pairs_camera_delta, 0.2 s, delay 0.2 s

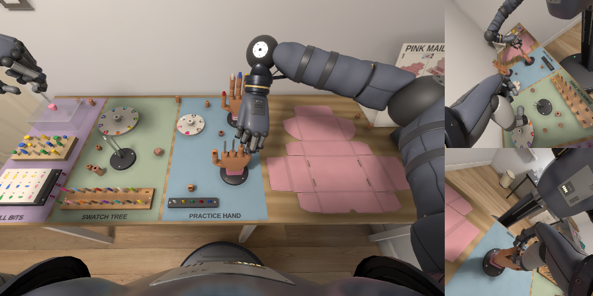R 77 -12 509, -15 59 79, 1 80 -60, 18, tips 15 30 124, 24 63 126, 6 63 125, -10 41 60, -22 41 54. L -410 -116 397, 0 56 83, -100 8 -5, 14, tips 17 -26 106, 17 -68 108, 7 -44 74, -10 -40 66, -21 -39 60. Base. Head 0 56. Camera 588, 0 -56 -83

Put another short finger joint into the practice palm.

R: position x=+0 y=-2 z=-3 grip=+4 thumb thumb_x=+0 thumb_y=-1 thumb_z=+0 index index_x=+0 index_y=+2 index_z=-1 middle middle_x=+0 middle_y=+1 middle_z=+0 ring ring_x=+0 ring_y=+0 ring_z=+4 little little_x=+1 little_y=-1 little_z=+4 | L: position x=+0 y=+0 z=+0 grip=+1 thumb thumb_x=+0 thumb_y=+0 thumb_z=+0 index index_x=+0 index_y=+0 index_z=+0 middle middle_x=+0 middle_y=+0 middle_z=+0 ring ring_x=+0 ring_y=+0 ring_z=+0 little little_x=+0 little_y=+0 little_z=+0 | base forward=+0 left=+0 turn_left=+0.0
